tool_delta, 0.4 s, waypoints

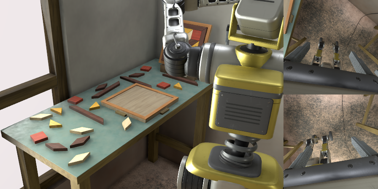R 658 466 1079, 0 100 0, 94 0 -34, 110. L 408 415 1263, 0 100 0, 94 0 -34, 110. Base. Camera 782, 0 45 89, 100 -1 0

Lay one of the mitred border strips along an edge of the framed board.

R502500501500500500500 L501500500500500500500 B534502562
